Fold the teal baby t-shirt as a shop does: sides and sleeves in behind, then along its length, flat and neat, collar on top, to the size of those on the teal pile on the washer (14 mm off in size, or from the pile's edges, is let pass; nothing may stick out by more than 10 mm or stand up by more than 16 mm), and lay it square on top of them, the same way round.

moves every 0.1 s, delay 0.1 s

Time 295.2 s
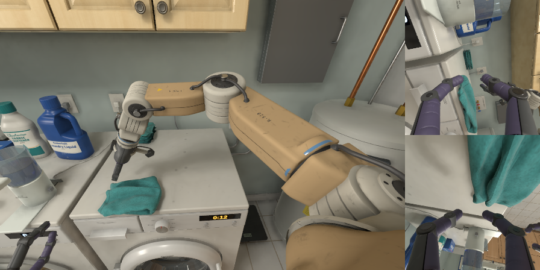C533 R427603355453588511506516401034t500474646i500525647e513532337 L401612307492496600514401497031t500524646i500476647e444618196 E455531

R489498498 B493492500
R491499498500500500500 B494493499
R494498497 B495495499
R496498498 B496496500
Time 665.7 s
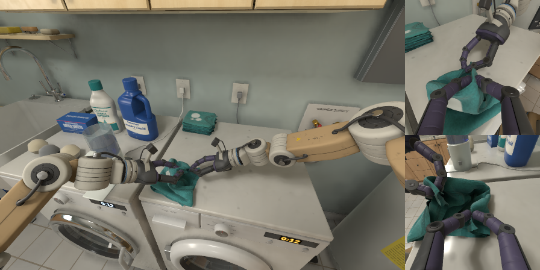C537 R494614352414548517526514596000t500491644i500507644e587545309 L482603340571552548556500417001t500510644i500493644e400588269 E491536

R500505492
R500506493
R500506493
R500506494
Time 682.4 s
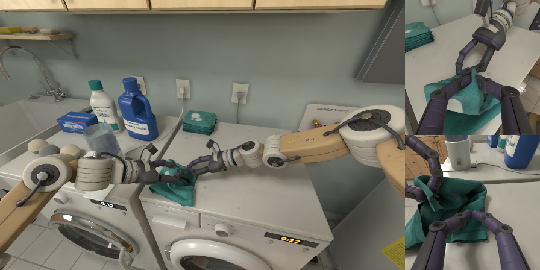C537 R492615355414548519527509596000t500493645i500506646e584547309 L482603340571552548557500418001t500510644i500493644e400588269 E491536

R526497503t500491501i500509501
R525497504
R525497505i500505500
R526498506498500501500
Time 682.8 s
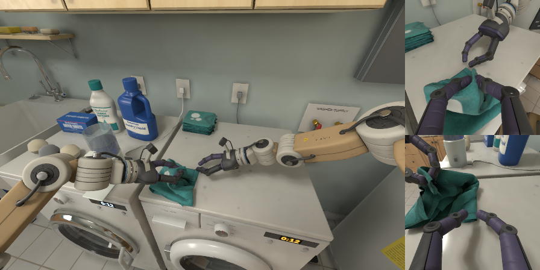C537 R502614356415548520527509596014t500484646i500515647e590544308 L482603340571552548557500418001t500510644i500493644e400588269 E491536

R525499506497499502500t500499500i500502500 L501499499
R524500507496499502500 L503503500
R524500508496499502500t500499500i500502500 L506507502
R523501509496499502500i500501500 L508509503500501500500
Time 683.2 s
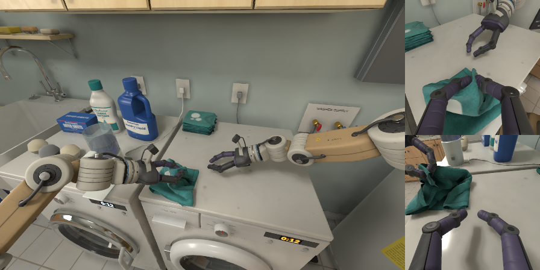C537 R514615360413546517526514595018t500483646i500517647e597547306 L484604341571552548556500417001t500510644i500493644e401589269 E491536

R524501510496499503500t500499500i500501500 L508508503500501501500
R524501511495499503500 L508507503499502502500
R522501510496500503500 L508506503499503502500
R513501506498500501500 L507505503499503502500
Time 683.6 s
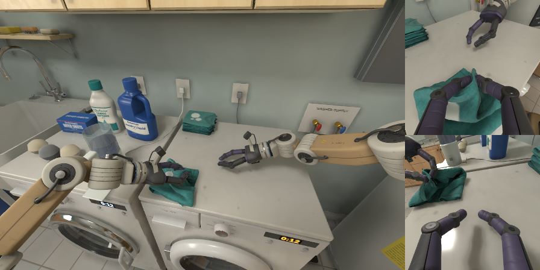C537 R524616364411544513524522595019t500482646i500518647e598553304 L487608343571554545554500416001t500510644i500493644e405588271 E491536

R504499501 L507504502499504503500
R499498499500500500500 L507504502498504503500
L507504503498504503500
R499498498 L508504503498504503500
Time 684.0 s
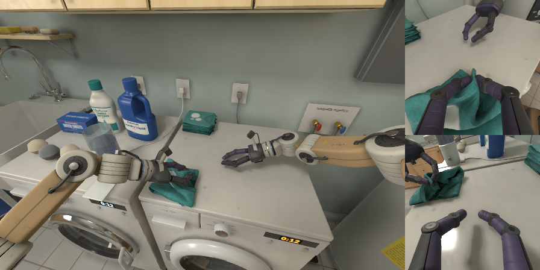C537 R525616365411544512524522594019t500482646i500518647e598554304 L491611344571558540549500413001t500510644i500493644e408585275 E491536

L508504503499504503500
L508504503499504503500
L508503503499504503500
L508503503498504503500
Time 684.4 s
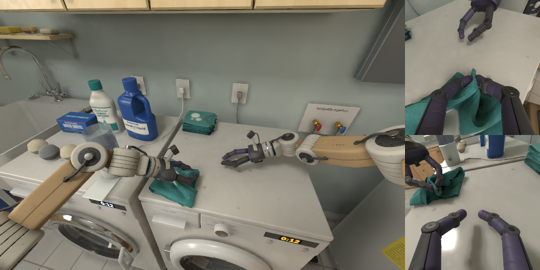C537 R525616365411544513524522594019t500482646i500518647e598554304 L494613346571561535544501410001t500510644i500493644e412583278 E491536

L508503503498503503500
L509503503499503502500
L509504503500502501500
L509504504500501501500
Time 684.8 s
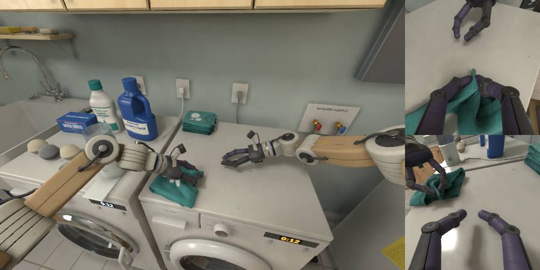C537 R525616365411544513524522594019t500482646i500518647e598554304 L498615348571564530539500408001t500510644i500493644e418578282 E491536

L509505503
L506503501
hold
hold
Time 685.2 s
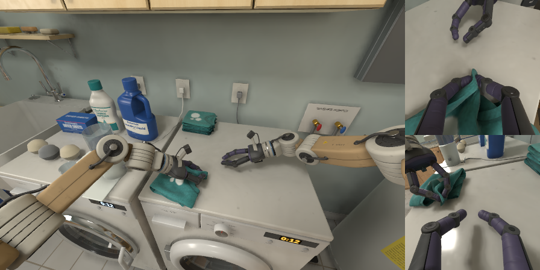C537 R525616365411544513524522594019t500482646i500518647e598554304 L501617349570565530539500408001t500510644i500493644e421577283 E491536

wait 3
R499498498
hold
hold
R499498498 L501500499
L502502500
L503503500500500499500
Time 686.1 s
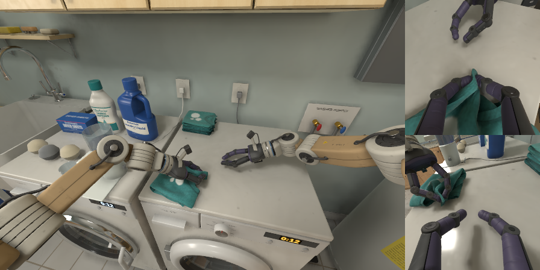C537 R525616365411544513524522594019t500482646i500518647e598554304 L501618349570565530539500408001t500510644i500493644e422577283 E491536

L502502499
L501503499
L501503499
L500501499t500489495i500515492
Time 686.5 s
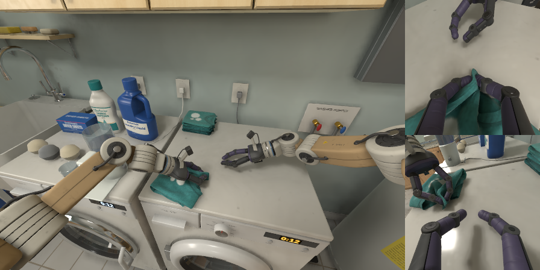C537 R525616365411544513524522594019t500482646i500518647e598554304 L502620350571564530539500408001t500510644i500493644e423578283 E491536

L498499499t500500499i500501499
L497498501t500507501i500491502
L497498502t500509502i500488503
L498499502t500510502i500487503
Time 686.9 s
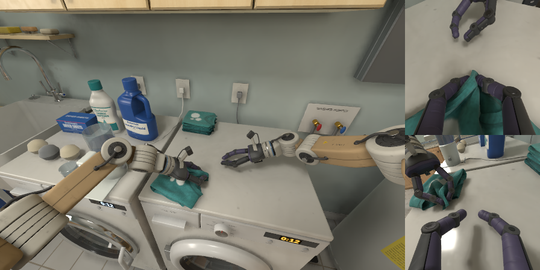C537 R525616365411544513524522594019t500482646i500518647e598554304 L502620350571564530539500408009t500514645i500489645e423578283 E491536

L498498502t500505501i500493501
L497498502
hold
L499495498t500499500
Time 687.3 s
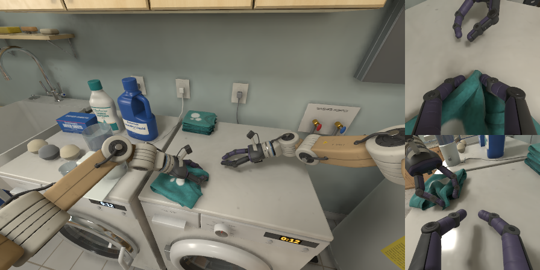C537 R525616365411544513524522594019t500482646i500518647e598554304 L501620352571564530539500408025t500521646i500480647e424576284 E491536

L500490497
L501485497
L501482499i500501500
L500477502
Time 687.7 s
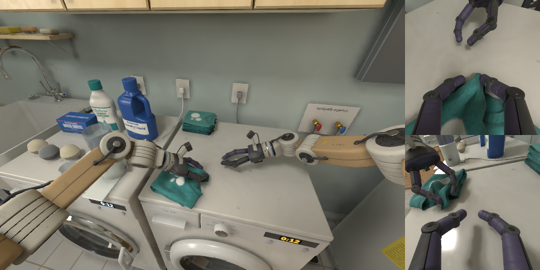C537 R525616365411543513524522594019t500482646i500518647e598554304 L502616351571564530539500408024t500520646i500479647e423575284 E491536

L498475504
L498483502
hold
hold
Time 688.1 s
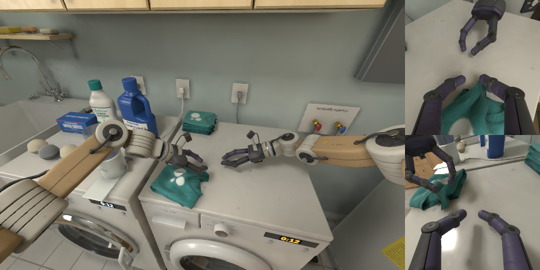C537 R525616365411543513524522594019t500482646i500518647e598554304 L501609353571564530539500408023t500520646i500480647e424570286 E491536

hold
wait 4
R499498499501500500500t500497500i500503500 L497496494500497500500
R499498501502500500500t500494500i500506500 L494494490500495500500
R497499501503500501500t500495500i500505500 L493493488500494500500
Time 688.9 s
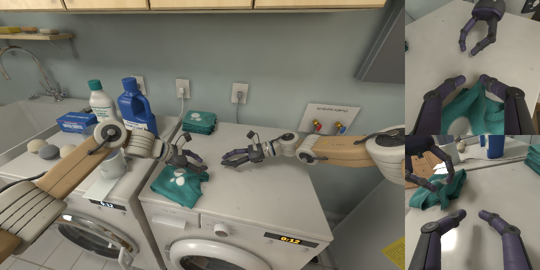C537 R525616365411543513524521595025t500479646i500520647e598554304 L500608352569564533543500410023t500520646i500480647e421573285 E491536

R496499502t500496500i500505500 L493493489500494500500
R495499502502501500500t500496500i500504500 L494493489500494500500
R494499502503501500500t500495500i500505500 L494493489500495500500
R492499501503500501500t500496500i500505500 L494493489500495500500
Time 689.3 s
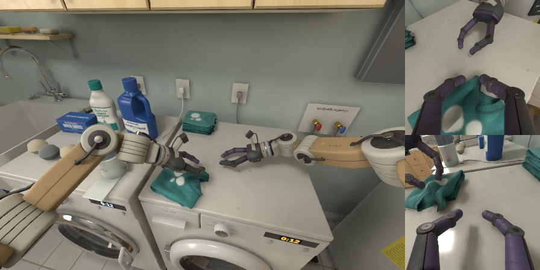C537 R523616367411542515525519595035t500474646i500525647e597556304 L498605348567564538549500413023t500520646i500480647e418576283 E491536

R492500502503500501500t500495500i500505500 L494493489500494500500
R491500503503500500500t500496500i500505500 L494493490500494500500
R490499503503501500500t500495500i500505500 L494492490500494500500e492501498
R488499502503501501500t500496500i500505500 L494493489500495500500
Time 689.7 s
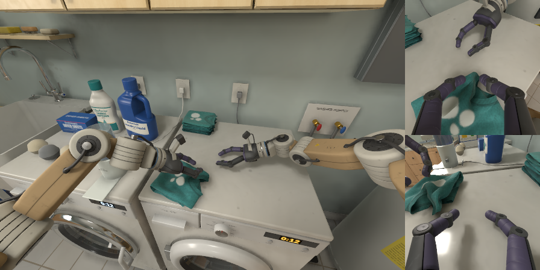C537 R520617369410541516524515596046t500468646i500531647e594558305 L496603345563564543556500417023t500520646i500480647e416579281 E491536

R488499502t500495500i500505500 L494493489500495500500
R488500503502500500500t500495500i500505500
R487500503503500500500t500495500i500505500
R485501504503501501500
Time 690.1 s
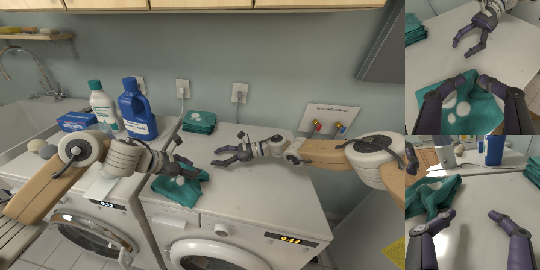C537 R515617371410539518524511596059t500461646i500537647e590560306 L494601342561564547561500421023t500520646i500480647e413579281 E491536

R481501504502501502500t500497500i500504500
R477500505502501502500 L499498498
R474501504502501501500t500497500i500504500
R474501504503501501500
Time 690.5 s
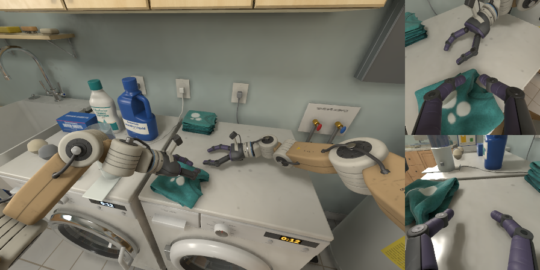C537 R507618373409537520525510596065t500459646i500541647e584564307 L494601342561564547561500421023t500520646i500480647e413579281 E491536

R476501503
R480500502502500501500
R483499499
R485499497
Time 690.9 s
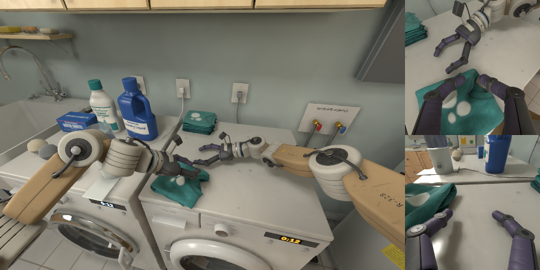C537 R498619375409535520525508597069t500457646i500543647e575568307 L494601342561564547561500421023t500520646i500480647e413579281 E491536

R487498496
R490498494500500500500
R493498492500499500500
R495498491500498500500
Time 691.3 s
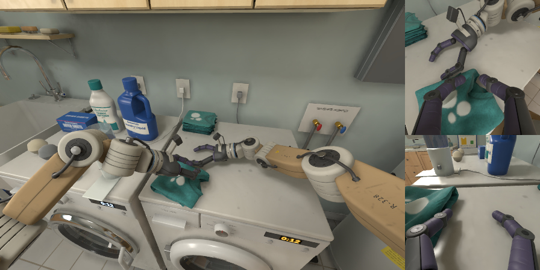C537 R493619374409535520524508597069t500457646i500543647e571569306 L494601342561564547561500421023t500520646i500480647e413579281 E491536

R495498491500497500500
R494498490500496500500
R494498490500496500500
R494497491
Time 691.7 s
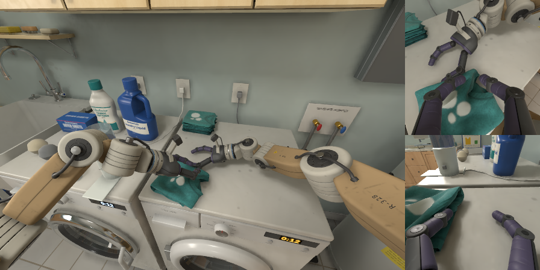C537 R490620371408535515519508598069t500457646i500543647e570570306 L494601342561564547561500421023t500520646i500480647e413579281 E491536

R496497492500498500500
R498497494
hold
R500498497
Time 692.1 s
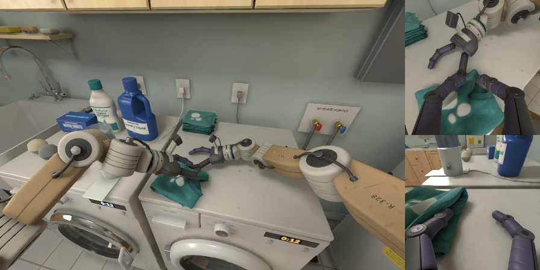C537 R489620370407535514518508598069t500457646i500543647e570569307 L494601342561564547561500421023t500520646i500480647e413579281 E491536

hold
hold
hold
R501497497
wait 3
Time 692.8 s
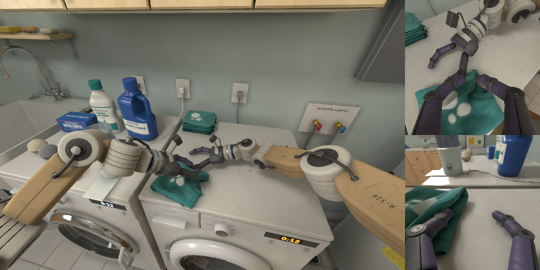C537 R489619370407535514518508598069t500457646i500543647e570569307 L494601342561564547561500421023t500520646i500480647e413579281 E491536

R504498500501502499500 L499499499500496501500t500501500i500499500
R509498504501505499500 L499499499500493502500t500502500i500498500
R513498506501505500500 L499499499500492502500e509503501
R513498506500504500500 L499499500500493502500t500502500i500498500e514507500
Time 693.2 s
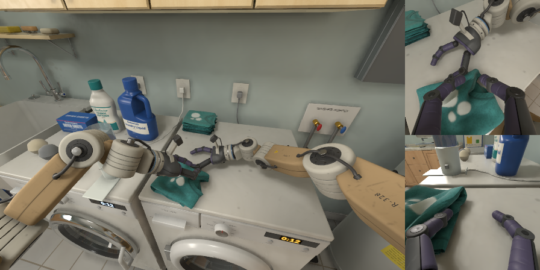C537 R492620371408536518522507597069t500457646i500543647e573567307 L494601342557565550566501425025t500522646i500479647e415580281 E491536

R515497505 L498500500499493502500e520511498
R516495505 L498501500500492502500t500502500i500498500e525514496
R517495503e501505498 L499502500500492503500e525514495
R517496501t500501500i500499500e502504498 L499502501500492503500t500502500i500498500e524512495
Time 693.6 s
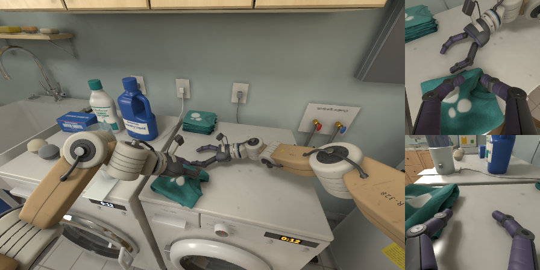C537 R498619374409536520524507597070t500457646i500543647e576567307 L493602343549567556573502432030t500524646i500477647e424585279 E491536

R517496500e504502499 L499502501500492502500i500498500e520509495
R517496499498500499500 L499503501500492502500t500502500i500498500e517508496
R516496498498499499500t500505499i500493499 L499504501500492503500i500498500e515506496
R517496497498499498500t500502500i500497500 L499504501500492503500t500502500i500498500e515506496
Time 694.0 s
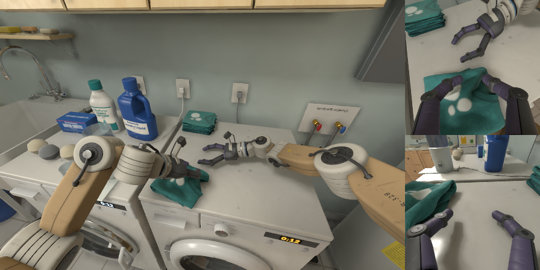C537 R504618375409536520524508597068t500458646i500543647e578567307 L492603344542568560579504439033t500525646i500475647e430588278 E491536

R517497496498499498500t500506499i500492499 L498503500500491502500e513505496
R517496496498499499500t500500501i500501500 L499503500500492502500t500502500i500498500
R516496495498499499500i500501500 L499504500500492502500e507504496
R517496495498499499500t500499500i500502500 L499506501500493502500e504506495
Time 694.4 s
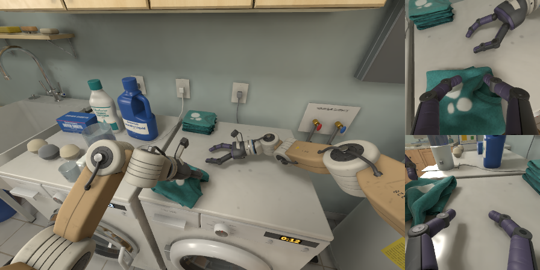C537 R512618375409539518523511597057t500463646i500536646e582565307 L492606345533570564586507449037t500527646i500473647e435590276 E491536

R517496493497499498500 L499511502e493506495
R516497493 L499515503e483505496
R510498494499499499500 L499514502e482504497
L499511501501500500500e487503497
